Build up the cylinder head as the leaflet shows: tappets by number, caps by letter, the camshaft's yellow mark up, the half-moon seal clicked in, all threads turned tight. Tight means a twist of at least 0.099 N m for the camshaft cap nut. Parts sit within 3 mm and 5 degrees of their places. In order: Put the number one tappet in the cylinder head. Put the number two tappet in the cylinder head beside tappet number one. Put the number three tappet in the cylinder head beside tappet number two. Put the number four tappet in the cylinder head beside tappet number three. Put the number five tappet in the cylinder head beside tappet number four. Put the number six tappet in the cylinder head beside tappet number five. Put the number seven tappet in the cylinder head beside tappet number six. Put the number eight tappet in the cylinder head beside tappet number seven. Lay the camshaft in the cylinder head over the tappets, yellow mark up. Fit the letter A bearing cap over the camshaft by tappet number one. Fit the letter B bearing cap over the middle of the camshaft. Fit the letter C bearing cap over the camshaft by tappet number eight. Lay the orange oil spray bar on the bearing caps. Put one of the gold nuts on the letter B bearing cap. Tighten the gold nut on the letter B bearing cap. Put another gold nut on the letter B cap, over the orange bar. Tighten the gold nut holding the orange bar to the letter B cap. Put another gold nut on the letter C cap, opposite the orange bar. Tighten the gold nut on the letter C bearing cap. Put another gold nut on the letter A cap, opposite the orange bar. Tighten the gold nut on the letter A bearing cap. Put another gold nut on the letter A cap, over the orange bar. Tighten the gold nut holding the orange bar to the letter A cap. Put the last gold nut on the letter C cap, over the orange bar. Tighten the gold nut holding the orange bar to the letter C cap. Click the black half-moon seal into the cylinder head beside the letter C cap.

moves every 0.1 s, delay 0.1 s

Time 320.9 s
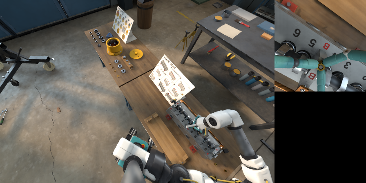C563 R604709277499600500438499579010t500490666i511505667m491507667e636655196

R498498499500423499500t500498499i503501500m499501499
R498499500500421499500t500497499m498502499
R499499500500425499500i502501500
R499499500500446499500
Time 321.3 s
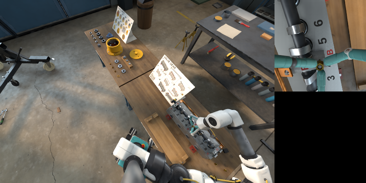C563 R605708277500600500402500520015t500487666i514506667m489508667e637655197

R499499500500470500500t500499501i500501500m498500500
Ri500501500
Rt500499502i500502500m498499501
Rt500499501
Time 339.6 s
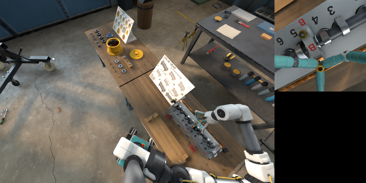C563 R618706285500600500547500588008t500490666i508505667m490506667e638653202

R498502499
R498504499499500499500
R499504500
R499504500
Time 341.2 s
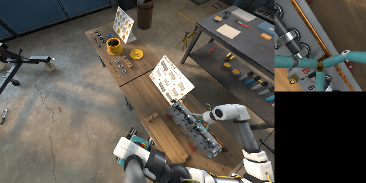C563 R618709286500600500579500439008t500489667i509505667m490506667e638654202

R497499499500574499500
R497499499500575499500
R497499499500575499500e500498496
R497499500500574499500
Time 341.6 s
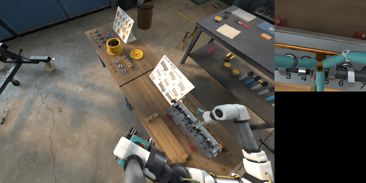C563 R618709286500600499519499402008t500489667i509505667m490506667e638654202

R497499500500574499500
R497499500500574499500
R497499500501574499500
R498499500501574499500
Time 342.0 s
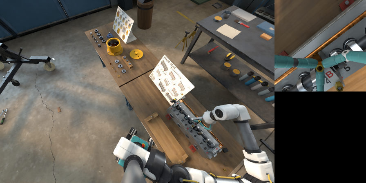C563 R618709285500600499432499427008t500489667i509505667m490506667e638653202

R498499500500574499500e500498496
R498499501500574500500
R498499501500574500500
R498499501500574500500
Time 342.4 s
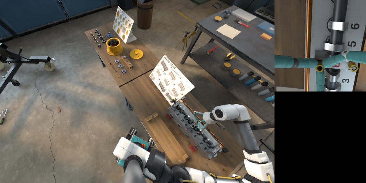C563 R618709285500600499400500501008t500489667i509505667m490506667e638653202

R498499500500575499500
R498499500500575499500
R499499500500571499500
R499499500500551500500
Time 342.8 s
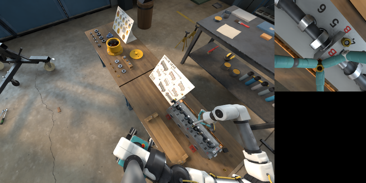C563 R618709285500600500434500575008t500489667i508505667m490506667e638653202

R499499500500528500500
R499499500500511500500
hold
hold
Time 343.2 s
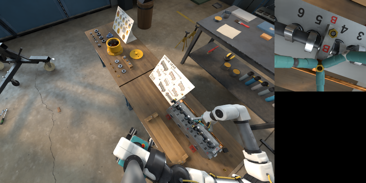C563 R618709285500600500463500593008t500489667i509505667m490506667e638653202

hold
R499497500500494500500t500505497i493496495m507497496e499496498
R499496500500485500500t500502499i497499499m502499499
R499496500500466500500t500499500i501500500m499500500
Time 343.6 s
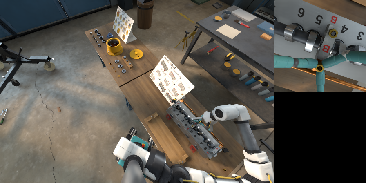C563 R618709286500600499461500592009t500489667i509505667m490506667e638654202

R498497500500447500500t500499500m499501500
R498497500500433500500t500498500i501501500m499501500
R498498500500426500500t500498499i502501499m498502499
R498498499500424500500t500496499i503501499m497502499
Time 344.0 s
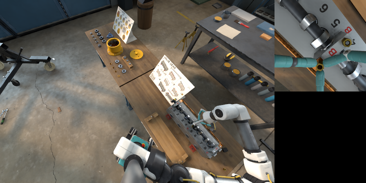C563 R618709286500600500424500564012t500487667i510506668m489506667e638654202

R499499499500423500500i503501499m498501500
R499499499500424500500t500498500i503501500e500499496
R499499499499424500500t500500501m499500501
R498499500500424500500
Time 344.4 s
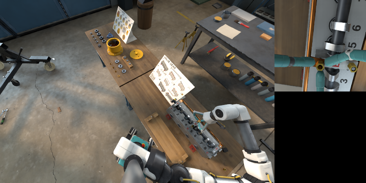C563 R618709286500600500403500474020t500483667i514508667m486508667e638654202

R498498500500424500500
R498499499500424500500
R498499499500424500500e499498498
R499498500500423500500
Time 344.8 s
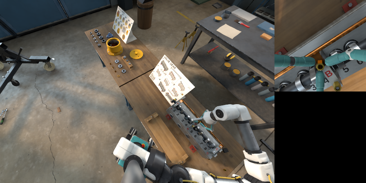C563 R618708285500600500456500410020t500483667i515508667m486508667e638653202

R499498500500423500500
R499499500500423500500
R498499500500424500500
R498499500500424501500
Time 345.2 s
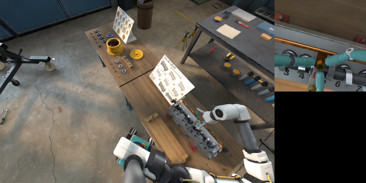C563 R618709286500600500539500408020t500483667i515508667m486508667e638653202

R498498499500424501500
R499498499500424500500e500500496
R499499499500424500500
R498499500500424500500
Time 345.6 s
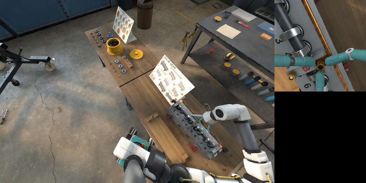C563 R618708285500600500595500469020t500483667i515508667m486508667e638654202

R498499500500423500500
R498498500500423500500e499498498
R499499499500427500500
R499499499499448500500
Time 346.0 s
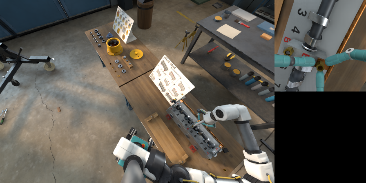C563 R618708285500600500586500552020t500483667i515508667m486508667e638654202

R499499499499471500500
hold
R498498500500497500500
hold
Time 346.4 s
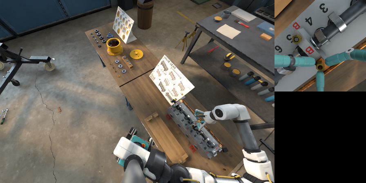C563 R618709286500600499563501578020t500483667i515508667m486508667e638654202

hold
R499500500500506500500t500505500i496498500m504498500
R499501500500514500500
R499501500500534500500t500505500i496498500m504498500
